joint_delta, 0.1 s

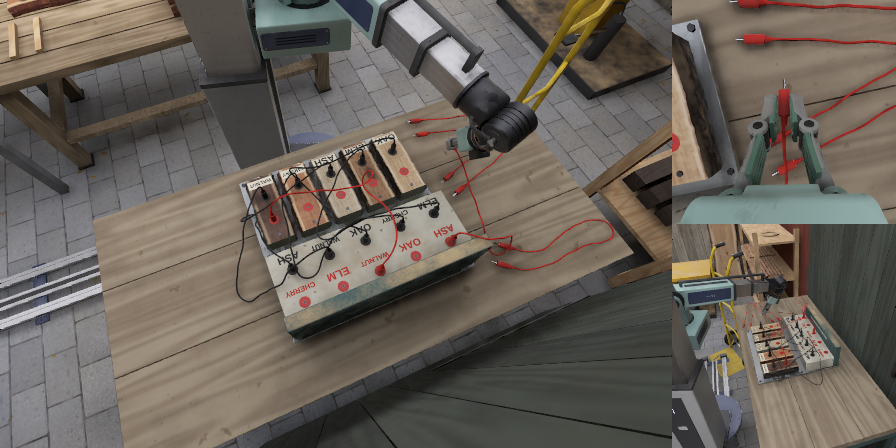R joints 58 82 85 85 15 -108 29, 375 -412 898, -4 50 -86, 100 8 1, 12. Torso joints 696. Base. Camera 14 -905 1606, 5 41 -91, 99 -13 -1

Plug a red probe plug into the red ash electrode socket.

R503546488488424503387488 B500500500
